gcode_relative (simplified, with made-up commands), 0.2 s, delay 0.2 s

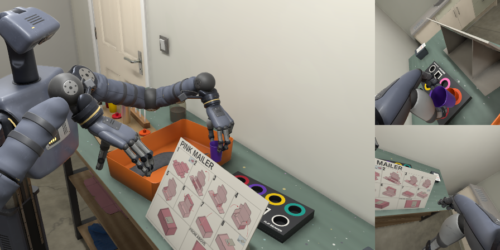R 458 -200 1274, 0 0 -100, 97 26 0, 96, tips 15 -12 123, 21 106 124, 4 106 125, -13 107 122, -28 104 102. L 553 292 1084, 0 0 -100, -75 67 0, 40, tips 15 -18 124, 24 -73 125, 6 -72 126, -10 -43 56, -22 -42 51. Base. Camera 870 -924 1783, -30 85 -44, 95 32 -2

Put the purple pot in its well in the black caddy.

T2 G91 G1 X0.0 Y0.0 Z0.0 A0.0 B0.0 C0.0 S25.0
M100 (base) 4.4 0.0 0.7
